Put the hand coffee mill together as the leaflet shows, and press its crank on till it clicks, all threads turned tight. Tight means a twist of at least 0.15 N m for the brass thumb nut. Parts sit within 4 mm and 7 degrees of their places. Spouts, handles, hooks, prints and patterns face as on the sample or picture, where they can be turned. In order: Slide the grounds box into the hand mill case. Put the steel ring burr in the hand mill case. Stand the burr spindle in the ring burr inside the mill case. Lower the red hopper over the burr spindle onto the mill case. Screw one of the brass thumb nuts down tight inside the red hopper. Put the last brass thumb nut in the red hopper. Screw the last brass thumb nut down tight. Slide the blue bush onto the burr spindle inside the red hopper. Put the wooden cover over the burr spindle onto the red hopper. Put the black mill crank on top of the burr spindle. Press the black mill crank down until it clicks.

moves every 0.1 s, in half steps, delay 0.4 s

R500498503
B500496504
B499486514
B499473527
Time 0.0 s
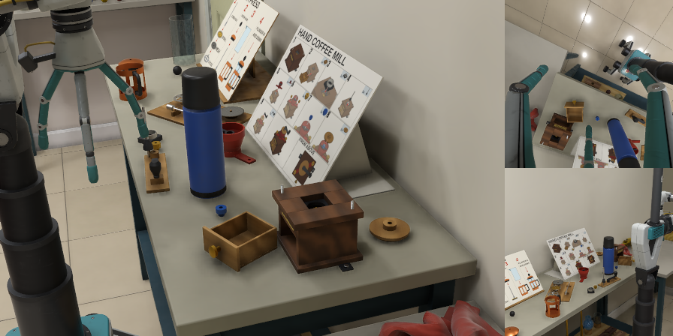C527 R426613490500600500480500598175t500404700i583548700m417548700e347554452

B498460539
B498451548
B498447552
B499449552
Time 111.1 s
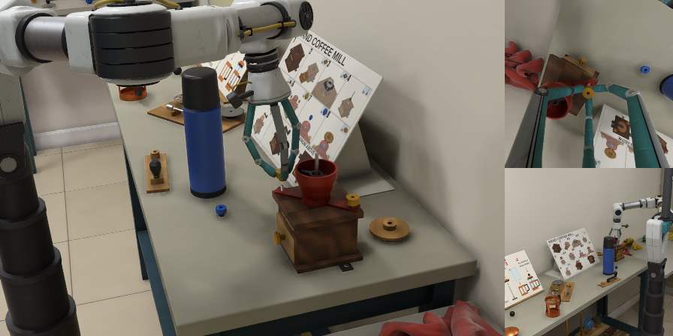C527 R504644524514599491476512596018t500484699i513508699m487508699e454557452

R496504491499490498500
R495508489499490498500
R495510493
R496512498
R498512501
R497512502
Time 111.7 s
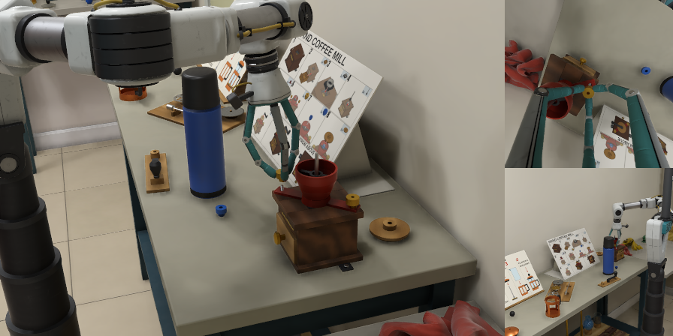C527 R504644523514599491474512596018t500484699i513508699m487508699e454557452

R498510501e498520494
R498508501e497520492
Re497514495
hold
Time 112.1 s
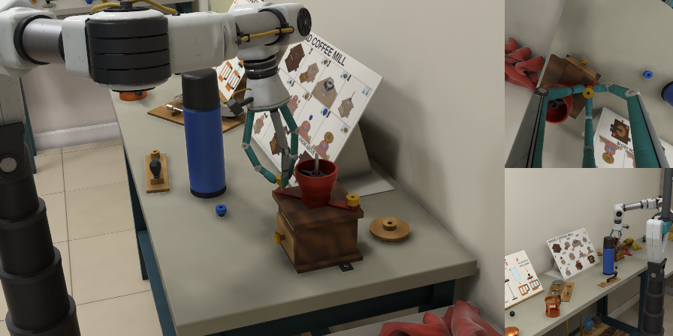C527 R504646522515599492471512595018t500484699i513508699m487508699e453558451

hold
hold
hold
R498500501500514500500
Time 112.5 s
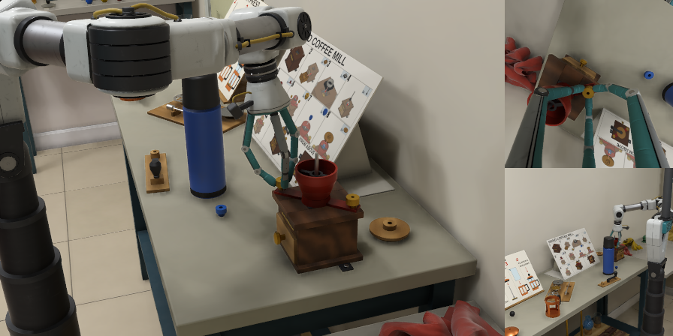C527 R504648523514599492471512595018t500484699i513508698m487508699e454560451

R498500501500532500500
R500500503500558500500
R501500504500578500500
R500500503500578500500
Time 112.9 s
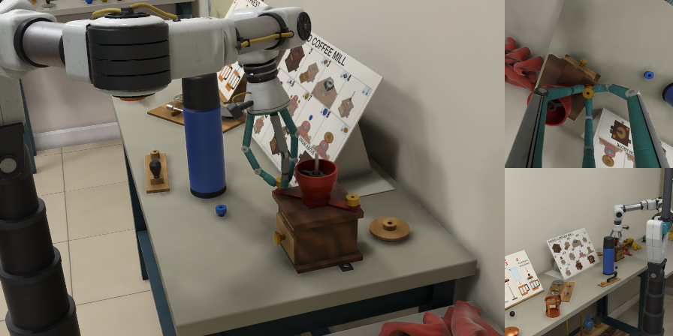C527 R504648523515599492471512595018t500484699i513508698m487508699e454560451

R500500503499566498500
R498500501499542498500e508492511
hold
R497500500502510499500
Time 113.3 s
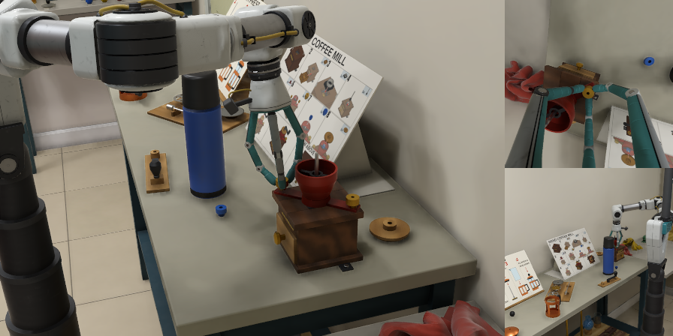C527 R504648523511599488502512599018t500484699i512507698m487508699e456559453

hold
R497500500
hold
Rt500508498i488493496m513494495
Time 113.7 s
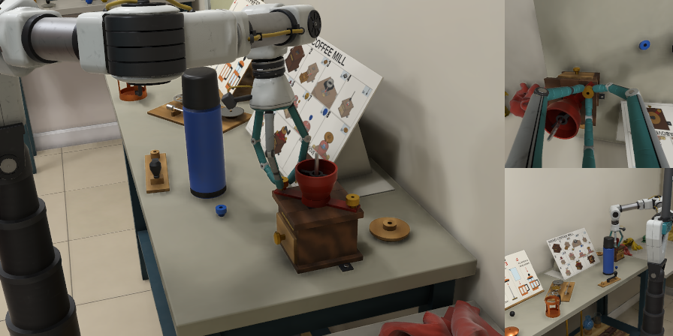C527 R504648523508599485525513596018t500484699i512507698m487507699e458558456

R497498500t500501500i500500501m500500501
R501496502501500502500t500499500i501501500m499501500
R507496503508502504500t500498500i501501500m499501500
R512496504512504506500i501501499m499501499
R517494503517506507500t500498500i501501500m498501500
R517494503517508507500t500492500i508505500m492504500
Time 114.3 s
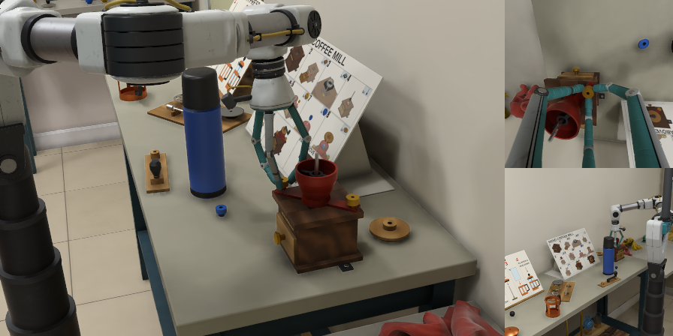C527 R504648523508599486526512596021t500483699i514508699m485508699e458558456

R518494505519508509500t500487499i512506500m489506500
R516494509515506507500t500488499i510505500m491506500
R517496517t500496500
R507496520t500501501
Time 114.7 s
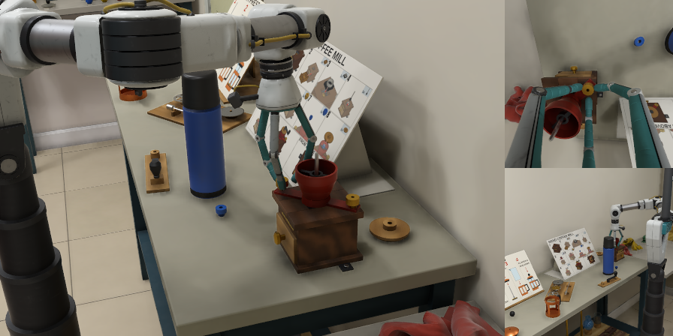C527 R506648523504600492528506596027t500478700i516510699m483509699e457559455

R488496518t500503501
R475498513
R468498510
R466498511t500503499
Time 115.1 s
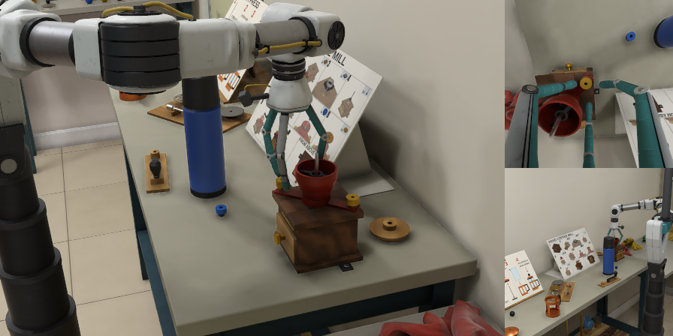C527 R509647526501600500531500595051t500467699i527515699m473516699e457560455

R471496518t500505499m500500501
R479496522t500506499
R485496528t500507498
R496498532t500508499
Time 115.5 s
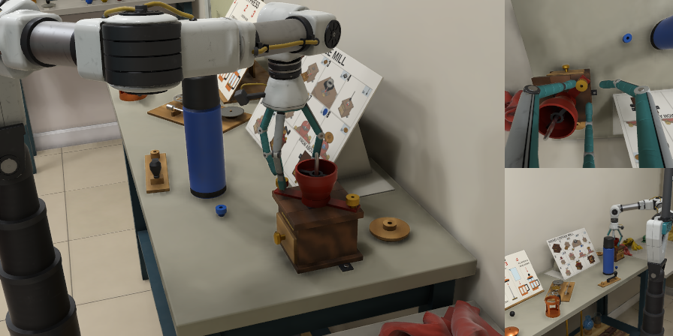C527 R506647527501600500530500595053t500464700i527516699m473516699e457560455

R507498534t500509499
R519498531t500509499
R530498518
R535498505t500502499
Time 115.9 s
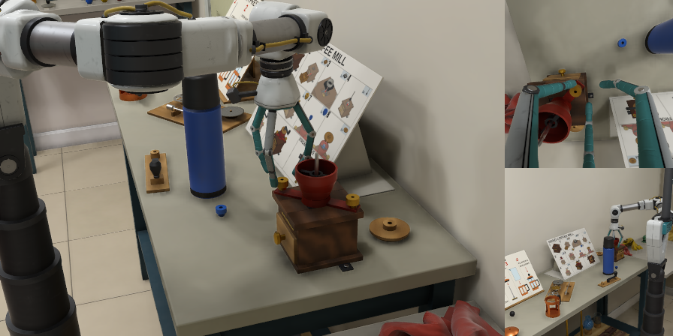C527 R503647530500600500531500595053t500465700i527516699m473516700e457560455

R532496490t500499500
R522496479t500496501
R512496472t500495501
R500498468t500494501
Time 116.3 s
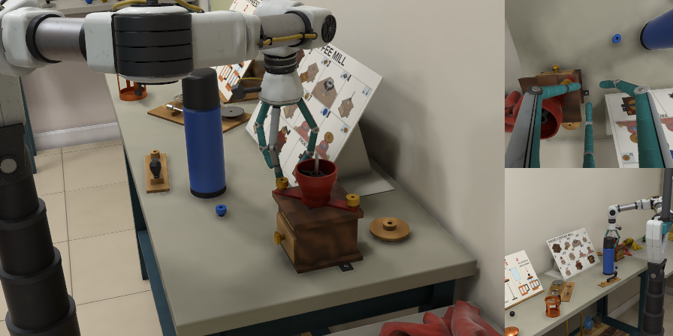C527 R506647534500600500531500595047t500474699i527516699m473516700e460559459

R490500468t500493501
R478500476t500492501e481500477
R472500485t500494501
R468498496t500494501
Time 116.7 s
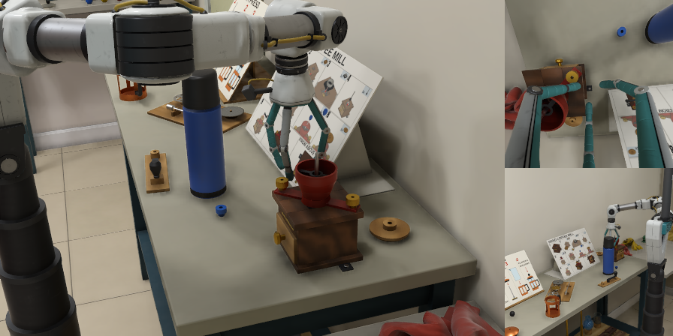C527 R511647531501600500531500595047t500474699i527516699m473516700e460559459

R468498503
R470498509t500501500
R473498514t500503500
R478498521t500505500
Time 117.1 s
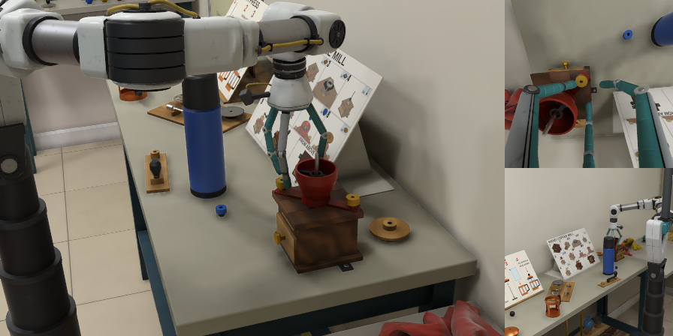C527 R509647527501600500530500595052t500465700i527516699m473516700e458560456

R485496528t500506499
R495496531t500506499
R506498533t500507499
R520498528t500507499
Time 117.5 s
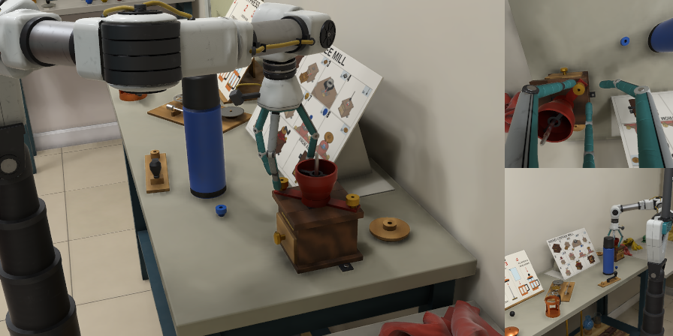C527 R504648528501600500531500595054t500463700i527516699m473516700e457560454

R531498520t500507499
R535498505
R536498489t500500499
R524498478t500497500
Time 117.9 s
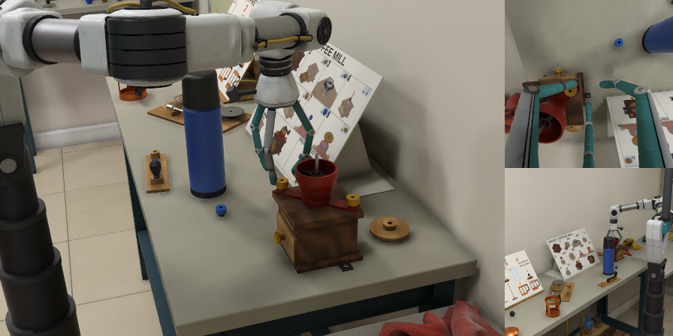C527 R503648533501600500531500595051t500468700i527516699m473516700e458559457

R512498472t500496501
R500498468t500494502
R490500468t500493502
R479500473t500492502
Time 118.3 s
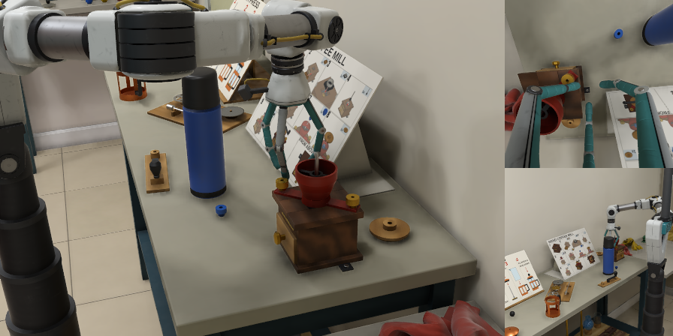C527 R510648533500600500531500595047t500474698i527516699m473516700e461559460

R470500485t500491501
R467498494
R469498505
R472496510
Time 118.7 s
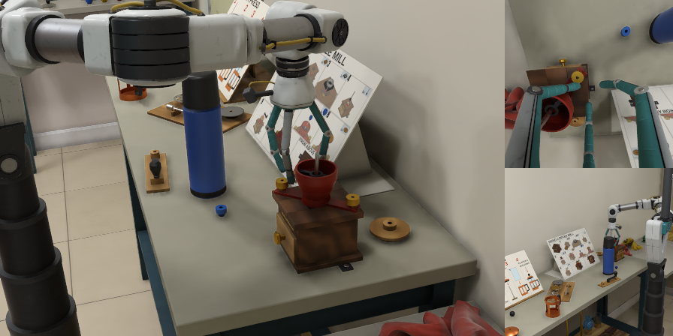C527 R511648529501600500530500595048t500472699i527516699m473516700e459560457

R476498514t500503500
R478496521t500504500
R485498528t500506499
R495498531t500506499
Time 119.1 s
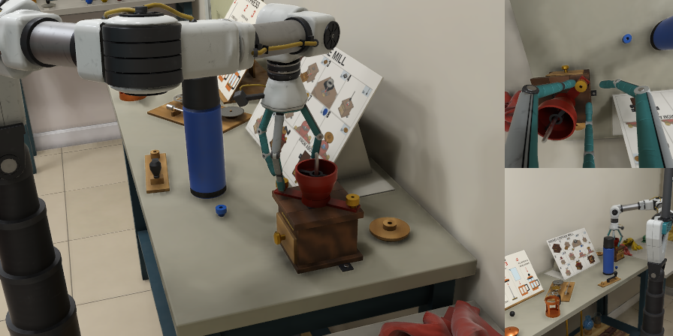C527 R506648527501600500530500595054t500463700i527516699m473516700e457561454

R506498533t500507499
R518496529t500508499
R530498518e516488523
R535498505t500504499e511492516
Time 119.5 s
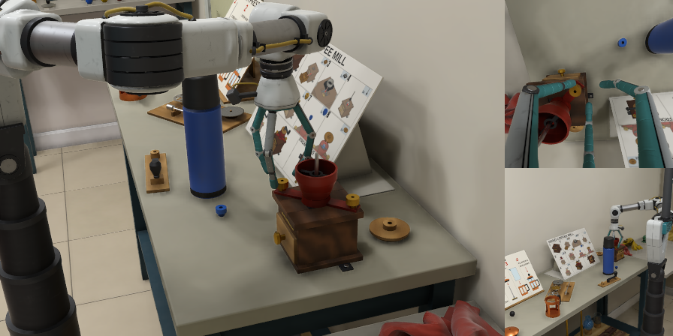C527 R503648530501600500531500595054t500463700i527516699m473516700e457560455

R536498489
R526498477t500498500
R512498472t500497501
R500498468t500495501
